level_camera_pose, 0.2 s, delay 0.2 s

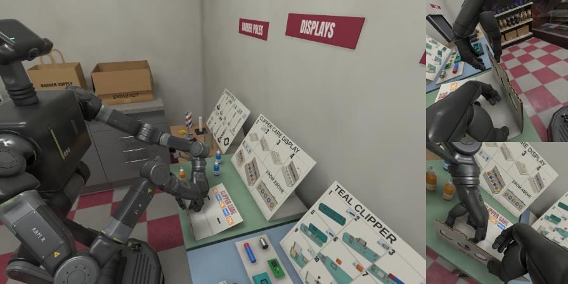R -90 633 557, -3 100 -1, 94 3 33, 24, tips 16 28 124, 21 66 125, 4 67 125, -12 67 122, -27 69 109. L -96 710 647, -31 94 -15, -33 4 94, 51, tips 14 -14 124, 24 -81 126, 6 -80 125, -10 -40 66, -22 -39 60. Base. Camera 729, 0 54 84, 100 0 0
R477658389497600499594503533024t500500500i500500500m500500500r500500500l500500500 L476677412469594485467504594051t500500500i500500500m500500500r500500500l500500500 B500500500

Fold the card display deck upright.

R469663386524597508591475532022t501502500 L476680412468594487467502594055t498500500m498493503
